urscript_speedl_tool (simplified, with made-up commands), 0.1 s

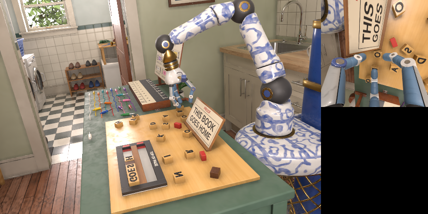R 55 375 1042, 21 98 -3, -96 21 16, 46, tips 0 -31 147, 26 16 147, -27 15 147. Base. Camera 480, -4 35 94, 99 11 0

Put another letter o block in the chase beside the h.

speedl(in_tool([0.017, -0.018, 0.008, 0.12, 0.41, 2.04]), a=5)
rq_move(174)
set_thumb([0.000, 0.000, 0.000])
set_index([0.000, 0.000, 0.000])
set_middle([0.000, 0.000, 0.000])
set_base([0.000, 0.000, 0.00])
